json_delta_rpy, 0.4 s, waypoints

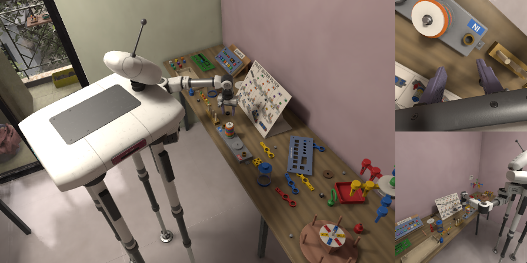R 702 66 136, 1 0 -100, -51 86 0, 50. Base. Camera -228 -920 1334, 41 58 -70, 76 -65 -10

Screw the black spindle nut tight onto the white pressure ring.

{"arm": {"position": {"x": 44.5, "y": 51.0, "z": -18.2}, "rotation": {"roll": 0.0, "pitch": -0.3, "yaw": 39.3}, "grip": 0.42}}
